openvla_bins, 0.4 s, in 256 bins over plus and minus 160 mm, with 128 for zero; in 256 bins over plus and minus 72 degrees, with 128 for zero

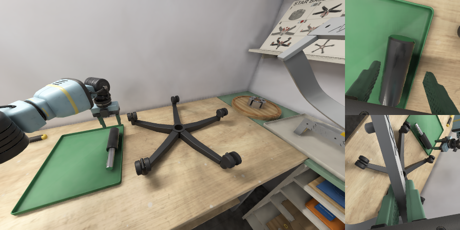R 307 -134 182, -64 52 56, -73 -64 -23, 11. L -317 51 602, 0 83 56, 96 -16 24, 64. Base. Head 0 35. Camera 485, 0 -82 -57

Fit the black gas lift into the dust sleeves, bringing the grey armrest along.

128 128 128 128 128 128 0 127 137 128 128 127 127 148 128 128 128 128 128
